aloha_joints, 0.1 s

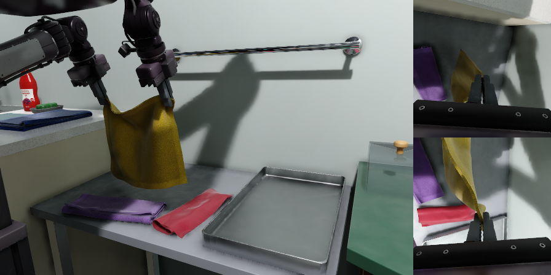R joints 96 4 -115 107 -70 -25 102, 423 21 1002, 40 0 -91, 91 0 40, 3. L joints -17 -8 9 129 -6 -89 -97, 424 254 1001, 40 -1 -92, 92 -1 40, 3. Torso joints 870. Base. Camera -257 -432 1104, 86 44 -25, 44 -90 -4
[-0.290, -0.144, 0.163, 2.258, -0.106, -1.548, -1.689, 0.03, 1.670, 0.067, -2.015, 1.864, -1.215, -0.437, 1.786, 0.03, 0.870, 0.000, 0.000, 0.000]

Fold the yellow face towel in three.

[-0.285, -0.137, 0.162, 2.254, -0.106, -1.585, -1.684, 0.03, 1.659, 0.079, -2.008, 1.863, -1.206, -0.413, 1.770, 0.04, 0.870, 0.000, 0.000, 0.000]
